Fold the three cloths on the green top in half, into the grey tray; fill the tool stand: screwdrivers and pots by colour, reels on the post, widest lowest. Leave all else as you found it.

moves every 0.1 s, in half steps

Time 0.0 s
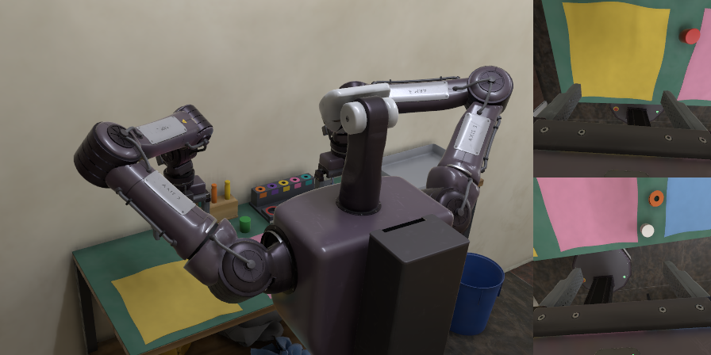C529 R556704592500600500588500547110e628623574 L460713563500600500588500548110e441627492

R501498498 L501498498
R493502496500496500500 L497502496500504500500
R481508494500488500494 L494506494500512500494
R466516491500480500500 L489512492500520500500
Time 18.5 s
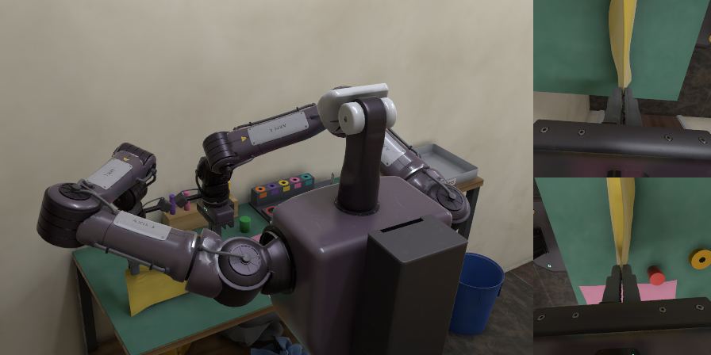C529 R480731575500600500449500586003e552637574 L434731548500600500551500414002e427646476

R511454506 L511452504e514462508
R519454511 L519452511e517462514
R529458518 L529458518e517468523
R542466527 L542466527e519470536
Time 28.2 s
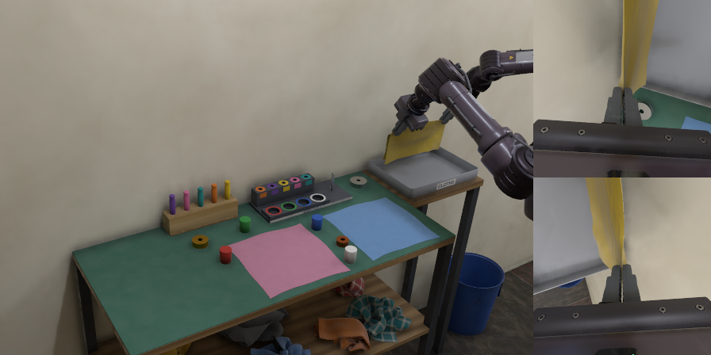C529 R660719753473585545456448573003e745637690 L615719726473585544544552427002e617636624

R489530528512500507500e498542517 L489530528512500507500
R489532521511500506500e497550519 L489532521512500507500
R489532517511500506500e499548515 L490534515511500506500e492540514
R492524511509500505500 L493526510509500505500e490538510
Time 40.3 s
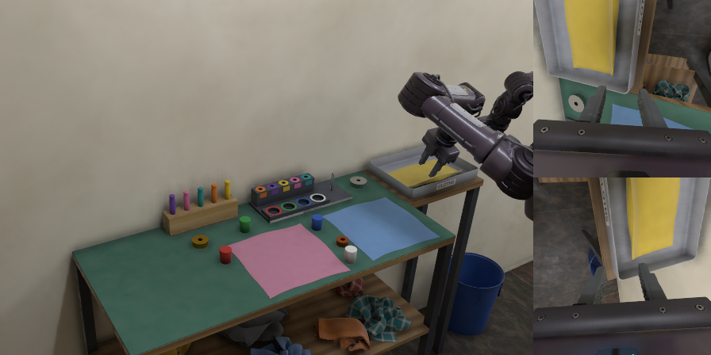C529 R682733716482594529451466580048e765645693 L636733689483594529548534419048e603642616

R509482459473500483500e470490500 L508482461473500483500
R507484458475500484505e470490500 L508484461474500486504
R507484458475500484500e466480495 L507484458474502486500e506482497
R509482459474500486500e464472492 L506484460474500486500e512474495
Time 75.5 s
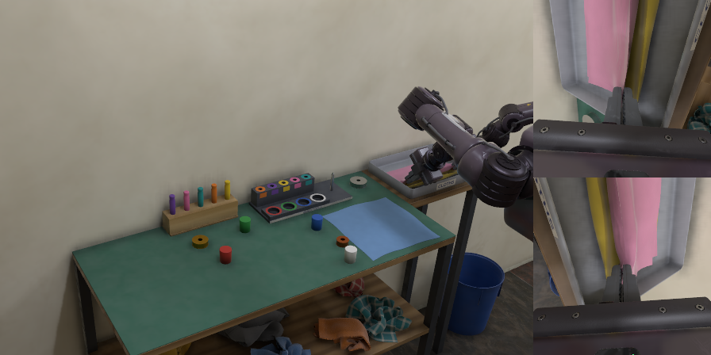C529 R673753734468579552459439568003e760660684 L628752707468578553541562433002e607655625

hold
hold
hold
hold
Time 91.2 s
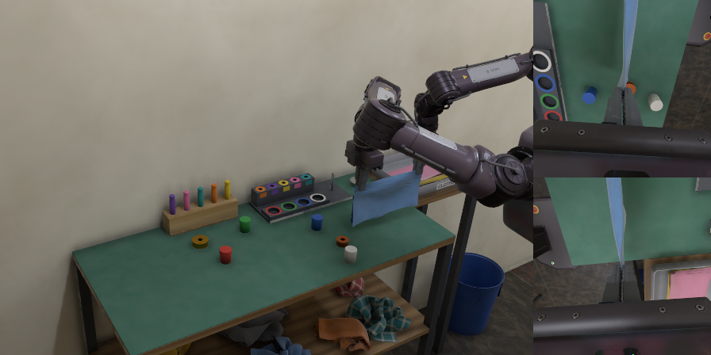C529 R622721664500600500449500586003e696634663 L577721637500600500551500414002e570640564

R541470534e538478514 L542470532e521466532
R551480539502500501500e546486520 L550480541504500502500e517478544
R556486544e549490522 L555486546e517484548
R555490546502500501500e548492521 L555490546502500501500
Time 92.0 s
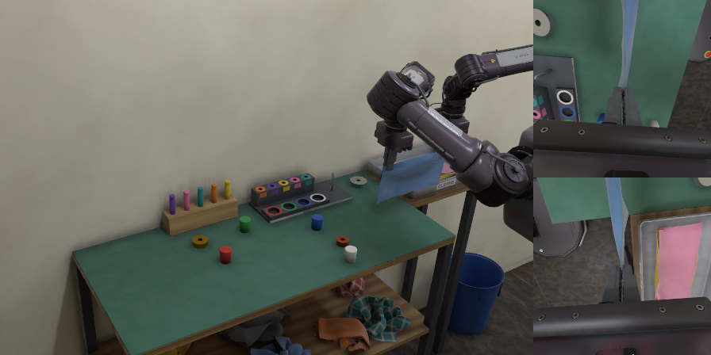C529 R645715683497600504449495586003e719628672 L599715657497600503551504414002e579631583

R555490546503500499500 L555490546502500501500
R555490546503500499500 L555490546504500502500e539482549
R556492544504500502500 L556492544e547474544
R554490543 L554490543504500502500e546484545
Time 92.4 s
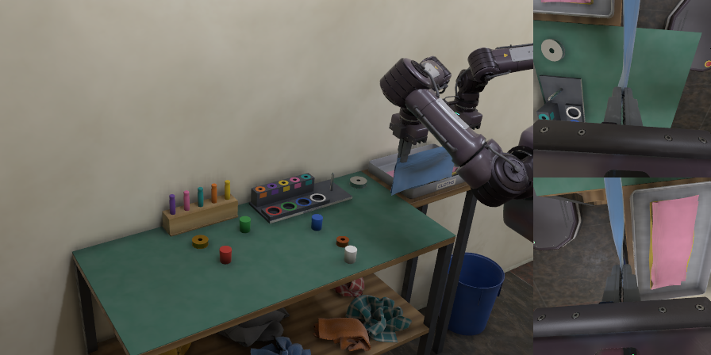C529 R657713694496600506449493586003e730627674 L611713667496600505550506414002e588627594

R553490545504500502500 L553490545e540496547
R549492547 L549492547504500502500e540502547
R541494554505500503500 L539494553505500503500e541504545
R528496561509500505500 L529496559509500505500e541506543
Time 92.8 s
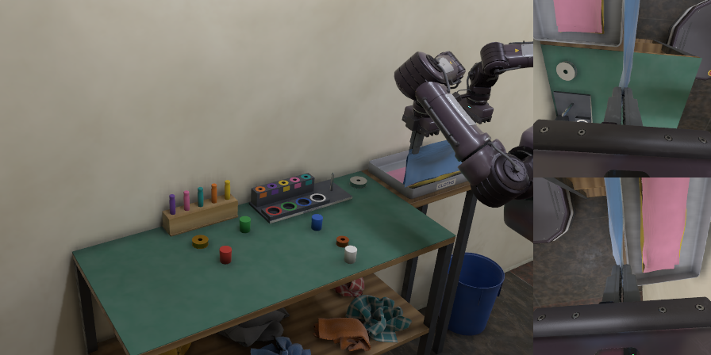C529 R667712706494599509450490586003e739627675 L621712679494600508550510414002e597626604

R513498564512500507500 L514498562512500507500e535508537
R503500565516500509500 L501500564516500509500
R494500565518500510500 L494502565518500510500
R491502566518500510500 L491502566518500510500
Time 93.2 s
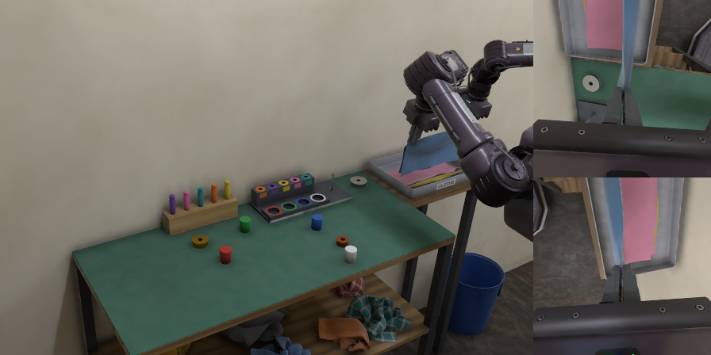C529 R667712721488597520450477584003e742629676 L622712694488597519549523416002e604628611

R489502567518500510500e499530518 L490502565518498510500
R489500567518498510500e499534518 L490504565518498510500
R491502566518498510500 L490502565518500510500
R491500566518500510500 L491502563518500510500
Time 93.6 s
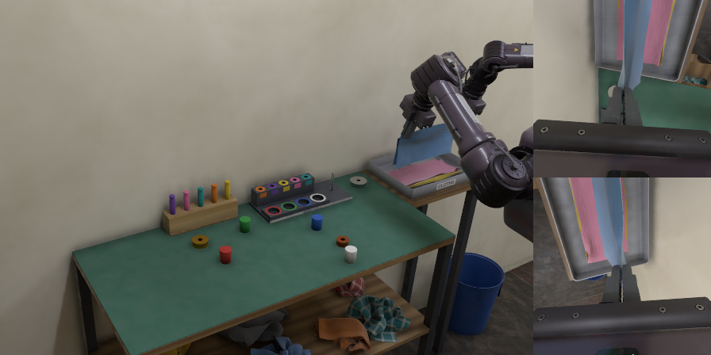C529 R665713737481593532452463579003e743635679 L619713710481593531548536420002e610632617

R490502565518500510500 L491502563518500510500
R489504562518500510500 L489506562518500510500
R488512555518500510500 L488512555518500510500
R488518548516500509500 L487520545516500509500
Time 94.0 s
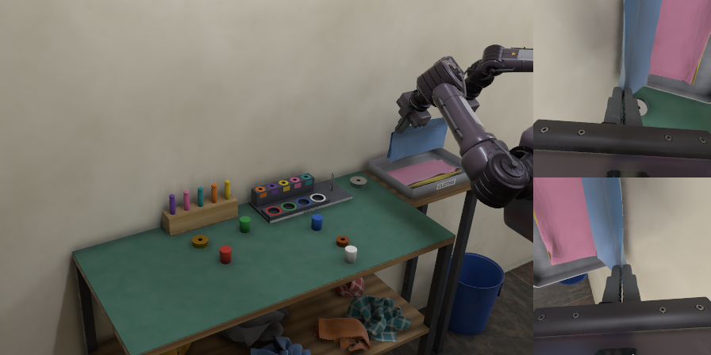C529 R662716751474587543455450574003e742639681 L617716724474587542545549425002e616638623

R487526536514500508500 L488526534514500508500
R487530525511500508500 L488530526512500507500
R488532518511500508500 L488532518512500507500
R490532515511500506500e498536512 L487532516512500507500e495538513
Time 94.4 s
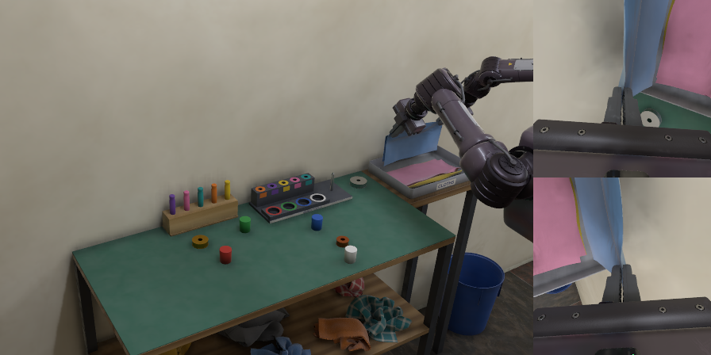C529 R659723757469581550458441569003e742644683 L614723730469581550542558430002e617643626

R493526510509500505500e498536512 L490526510509500505500e493538512
R493516508507500504500e498528508 L493518505505500503500e495530509
R496506503 L496508500
hold
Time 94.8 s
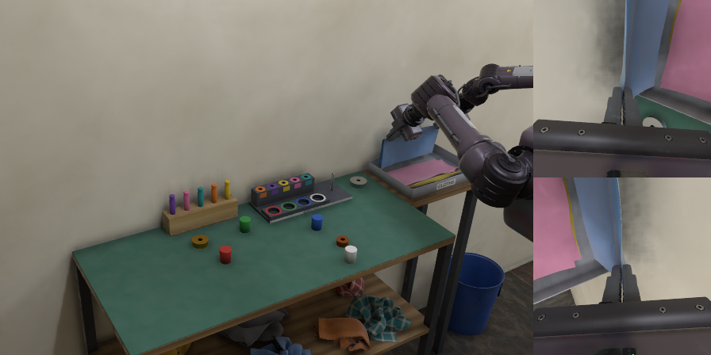C529 R658726759468578553459438567003e743650685 L613727732468579552541561432002e615648627

hold
L500498496
hold
hold
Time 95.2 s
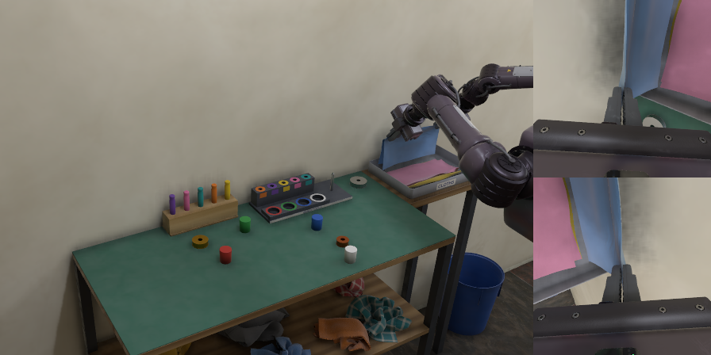C529 R658726759468578553459438567003e743650685 L613727732468579552541561432002e615648627

R497498496 L498500495
R497498494 L497500494
L497498494
hold
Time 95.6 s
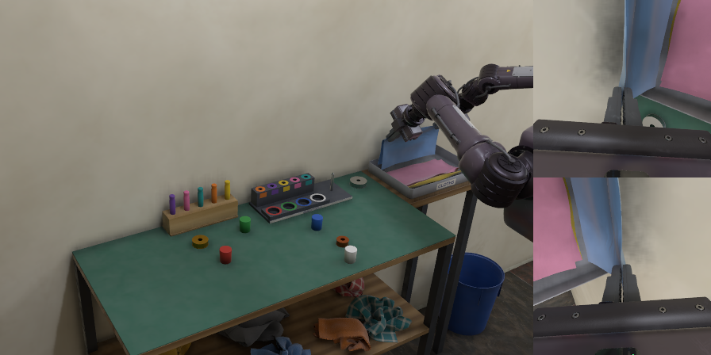C529 R658726759468579553459438567003e743650685 L613727731468579552541561432002e614648626

hold
hold
hold
hold
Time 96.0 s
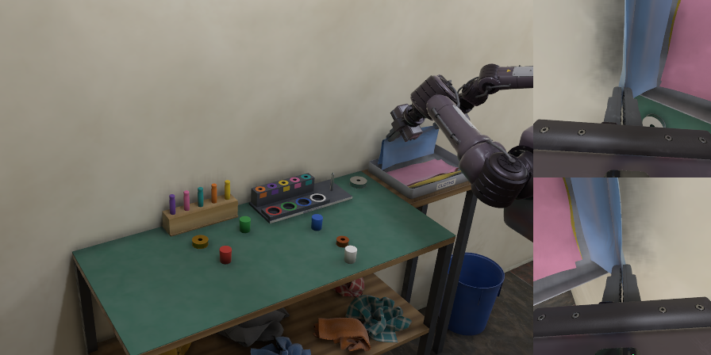C529 R658726759468579553459438567003e743650685 L613727731468579552541561432002e614648626

R499498497
hold
hold
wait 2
R501500494 L501502494
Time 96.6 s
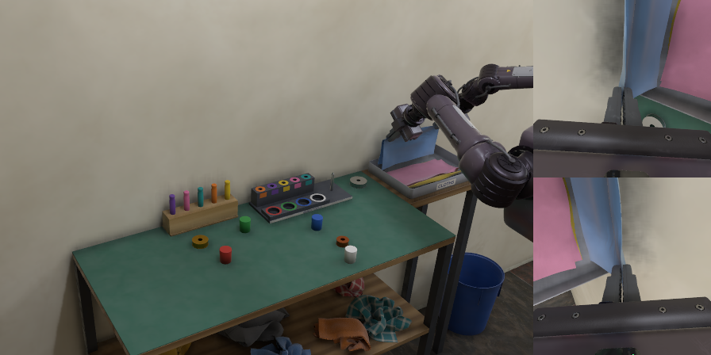C529 R658727759468579553459438567003e742650685 L613727731468579552541561432002e614648626

R503504490 L503504490
R506504489 L504504489e493514501
R504504489 L504504489
R504504489 L502506488
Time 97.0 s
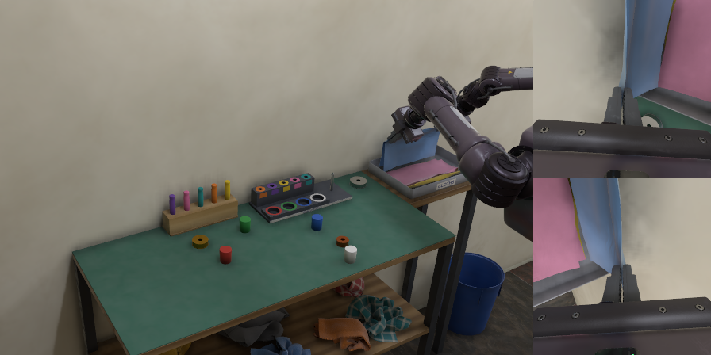C529 R659728757468578553459438567003e744650685 L614728730468579552541561432002e613649626

R504506489 L502504488502500501500
R504506489 L504502489
R504504489 L504502489
R505504491 L504504489
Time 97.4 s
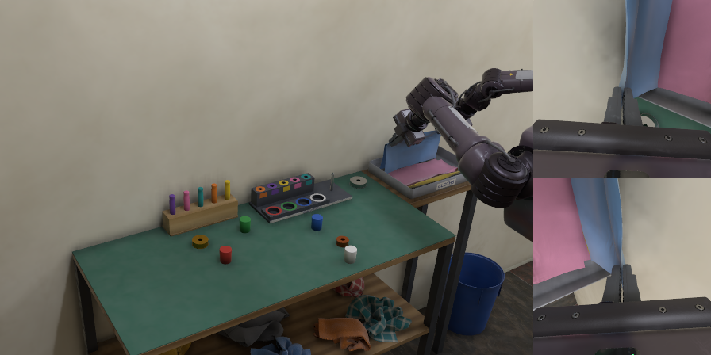C529 R660729756468579553459438567003e745650685 L615730728468579553540562433002e611649626

R503504490 L503504490
R504504489498500499500 L503506490
R506504489 L504506489
R505504491 L504504489
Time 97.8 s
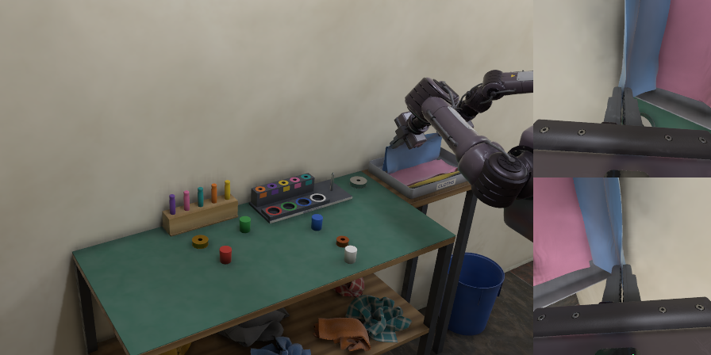C529 R661731754468579552459439568003e747651685 L616731726468579553541562433002e611649625

R503504490 L504504489
R504504489 L504504489
R504504489 L504504489
R504504489 L504504489
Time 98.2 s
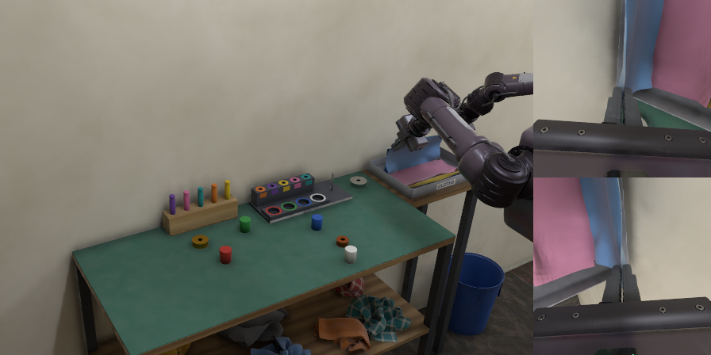C529 R662732752468579552459439568003e748651685 L617732725468579553540562433002e610649625

R504506489 L503506490
R505506491 L503506490
R505504491 L504506489
R504504489 L504504489
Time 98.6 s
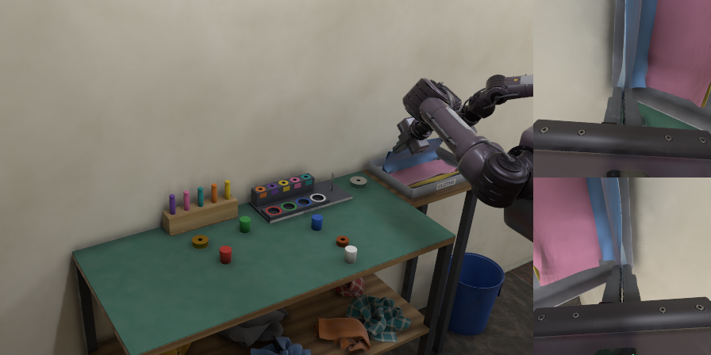C529 R663734751468579552459439568003e749652685 L618734723468579553540562433002e609650625

R504504489 L504504489
R503504490 L503506490
R505504491 L503506490
R505504491 L504506489
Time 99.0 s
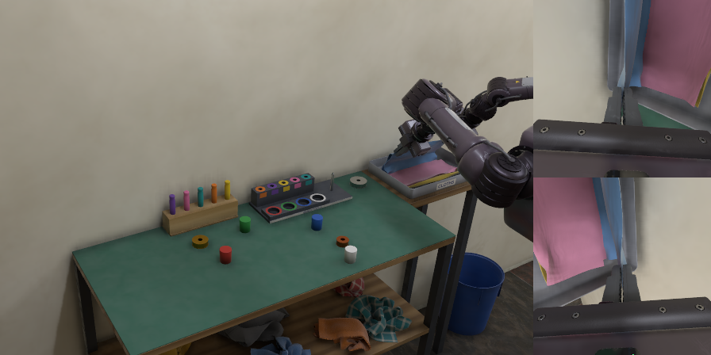C529 R664735749468579552459439568003e751652684 L619736721468579553541562433002e608650625

R504504489 L504504489
R504506489 L503504490
R505506491 L504506489
R505506491 L504506489
